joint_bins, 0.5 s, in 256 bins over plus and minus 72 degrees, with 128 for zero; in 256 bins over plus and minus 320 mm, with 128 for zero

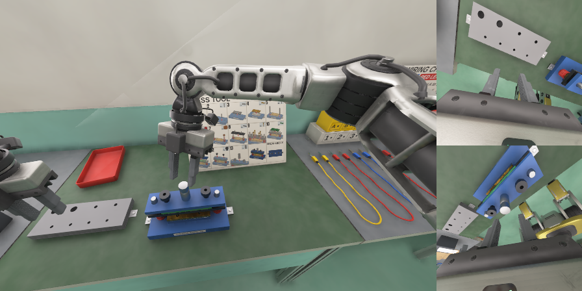R joints 99 12 -92 89 -61 84 -74, 361 51 200, -31 18 -93, -50 -87 -1, 39. L joints 102 85 -98 124 93 -92 -131, 331 353 157, 0 0 -100, 19 -98 0, 39. Torso joints 341. Base. Camera 126 -9 476, 78 -8 -62, -10 -99 0

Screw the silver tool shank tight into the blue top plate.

131 116 129 125 114 143 66 91 128 128 128 128 128 128 128 91 128 128 128 128
